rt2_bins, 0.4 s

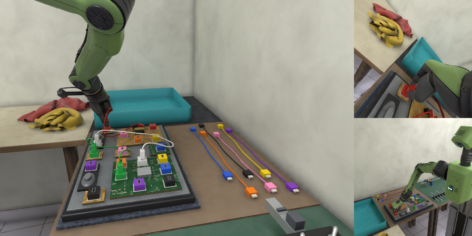R 329 -432 74, 3 -24 -97, 100 -4 5, 5, tips 13 33 124, 15 61 125, 7 45 62, -10 43 56. Base. Camera -525 -492 359, 92 -23 -32, -25 -97 -1

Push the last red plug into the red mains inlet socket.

0 129 127 127 128 128 137 255 128 128 128 128 128 128 128 128 128 128 128 128 128 128 128
